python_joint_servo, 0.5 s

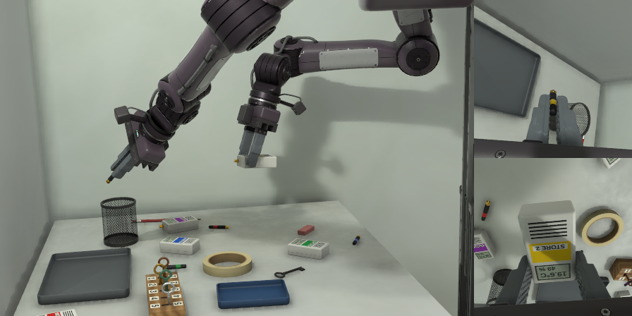R joints -17 19 5 109 -65 -55 38, 385 -209 195, 28 23 -93, -53 85 5, 44. L joints 54 20 -94 73 -6 -38 -38, 620 -17 217, 70 -25 -67, 34 -71 62, 7. Torso joints 944. Base. Camera 146 1340 535, 16 -96 -21, -99 -16 -4
right.servo_j([-0.295, 0.324, 0.087, 1.902, -1.134, -0.957, 0.661])
right.gripper.move(0.044)
left.servo_j([0.939, 0.347, -1.645, 1.268, -0.109, -0.658, -0.657])
left.gripper.move(0.007)
torso.move(0.944)
base.move(0.000, 0.000, 0.000)

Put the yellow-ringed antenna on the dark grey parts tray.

right.servo_j([-0.307, 0.288, 0.106, 1.944, -1.146, -1.129, 0.831])
right.gripper.move(0.034)
left.servo_j([1.127, 0.127, -1.947, 1.047, -0.190, -0.769, -1.078])
left.gripper.move(0.000)
